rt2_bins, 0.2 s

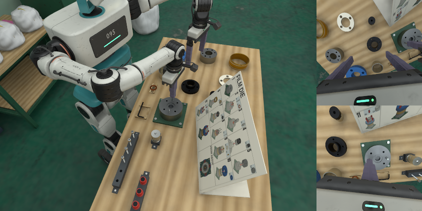R 415 67 102, 0 0 -100, 10 -100 0, 0. L 407 279 189, 0 0 -100, 0 -100 0, 128. Base. Camera 733 -473 824, -37 49 -79, 82 58 -3

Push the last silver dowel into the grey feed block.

0 128 128 123 128 128 128 254 128 128 128 128 128 128 0 128 128 128
